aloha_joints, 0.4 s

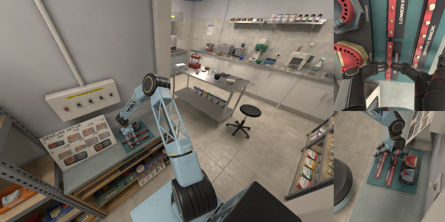R joints 17 56 32 97 133 -37 38, 767 73 34, 6 0 -100, -100 -7 -6, 5, tips 0 -15 158, 30 124 157, 0 13 160, -30 124 157. Torso joints 632. Camera 10 155 914, 63 -44 -64, -57 -82 0
[0.294, 0.972, 0.563, 1.701, 2.321, -0.653, 0.656, 0.03, 0.000, -0.015, 0.158, 0.030, 0.124, 0.157, 0.000, 0.013, 0.160, -0.030, 0.124, 0.157, 0.632]

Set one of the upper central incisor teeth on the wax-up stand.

[0.285, 0.994, 0.550, 1.694, 2.307, -0.637, 0.666, 0.03, 0.000, -0.015, 0.157, 0.030, 0.124, 0.158, 0.000, 0.013, 0.160, -0.030, 0.124, 0.158, 0.632]
